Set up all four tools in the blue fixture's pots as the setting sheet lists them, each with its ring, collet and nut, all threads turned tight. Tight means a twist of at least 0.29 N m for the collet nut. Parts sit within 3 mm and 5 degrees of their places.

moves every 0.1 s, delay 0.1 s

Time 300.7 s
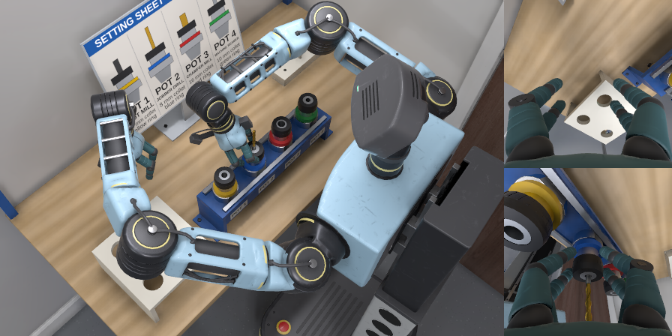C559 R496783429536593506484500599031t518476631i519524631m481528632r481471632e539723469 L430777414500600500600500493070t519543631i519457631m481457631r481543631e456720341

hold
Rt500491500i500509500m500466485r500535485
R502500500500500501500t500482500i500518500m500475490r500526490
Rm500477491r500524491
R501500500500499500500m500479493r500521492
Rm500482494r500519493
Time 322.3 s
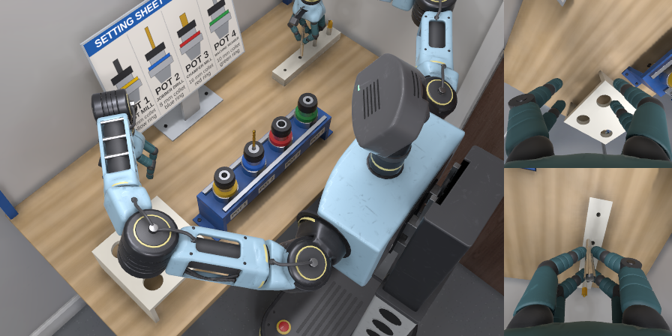C559 R537791532500600500415499553004t518491631i519512632m481506630r481495630e607735500 L431776414500600500600500493070t519543631i519457631m481457631r481543631e456720341

R498456442499484500500t500514494i500476488m500482490r500518490
R498457441499483499500t500516492i500475486m500480488r500520488
R498458439499483499500
R498459439499483499500
R498460439499483499500
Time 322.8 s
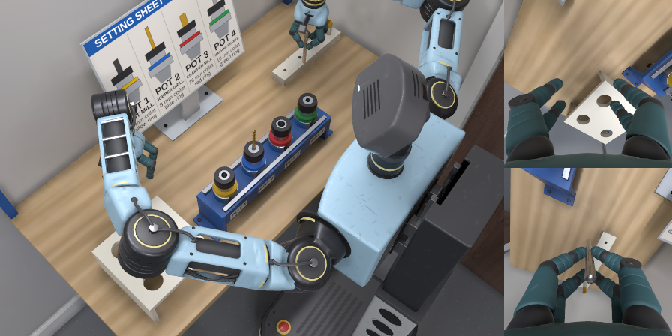C559 R536774509499600501405499532003t518492631i519511631m481505630r481495630e611731499 L431776414500600500600500493070t519543631i519457631m481457631r481543631e456720341

R498460438499483499500
R498461438499483499500e487479498
R498464438499484500500
R498469440499485500500
R498476444499486500500
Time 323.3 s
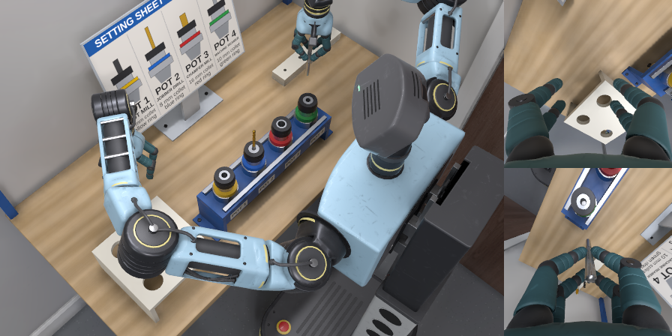C559 R535759485499600501401499510003t518492631i519511631m481505630r481495630e608724498 L431777414500600500600500493070t519543631i519457631m481457631r481543631e456720341

R498488453499488499500
R499502464499490499500
R500512476498493499500
R500515487498496500500
R501512494
